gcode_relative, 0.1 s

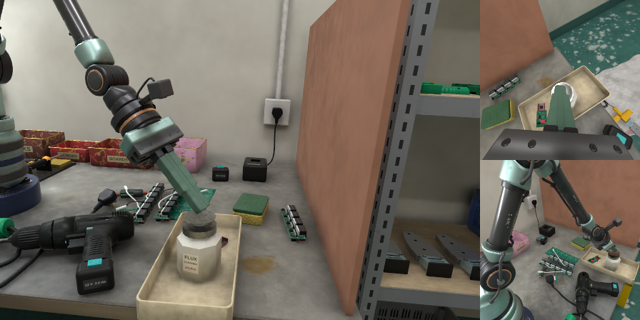R 228 -458 866, 31 -62 -72, -95 -20 -23, 0. Camera -8 -811 1057, 64 72 -28, 76 -65 5

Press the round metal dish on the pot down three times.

G91 G1 X-0.4 Y0.6 Z-7.3 A0.0 B0.0 C0.0 S0.2
